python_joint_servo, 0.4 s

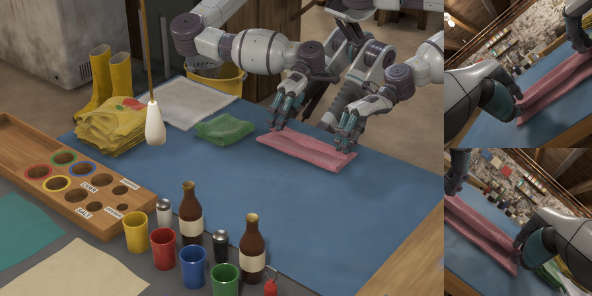R joints 108 -6 -96 111 1 -100 85, 578 359 835, 56 10 -82, 76 33 56, 11, tips 21 42 153, 30 74 155, 6 74 154. L joints 119 119 -108 134 -12 -23 91, 521 567 837, 55 11 -83, -83 -6 -56, 11, tips 21 -42 153, 30 -74 155, 6 -74 155. Torso joints 291. Base. Camera 1669 1528 1805, -50 -67 -55, -79 62 -3
right.servo_j([1.884, -0.097, -1.684, 1.940, 0.011, -1.753, 1.481])
right.gripper.move(0.011)
right.move_thumb(0.021, 0.042, 0.153)
right.move_index(0.030, 0.074, 0.155)
right.move_middle(0.006, 0.074, 0.154)
left.servo_j([2.070, 2.075, -1.880, 2.344, -0.205, -0.410, 1.596])
left.gripper.move(0.011)
left.move_thumb(0.021, -0.042, 0.153)
left.move_index(0.030, -0.074, 0.155)
left.move_middle(0.006, -0.074, 0.155)
torso.move(0.291)
base.move(0.000, 0.000, 0.000)

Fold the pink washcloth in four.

right.servo_j([1.840, -0.096, -1.640, 1.949, -0.023, -1.764, 1.419])
right.gripper.move(0.022)
right.move_thumb(0.021, 0.037, 0.153)
right.move_index(0.030, 0.079, 0.155)
right.move_middle(0.006, 0.079, 0.154)
left.servo_j([2.047, 2.086, -1.846, 2.354, -0.180, -0.406, 1.586])
left.gripper.move(0.022)
left.move_thumb(0.021, -0.037, 0.153)
left.move_index(0.030, -0.079, 0.155)
left.move_middle(0.006, -0.079, 0.155)
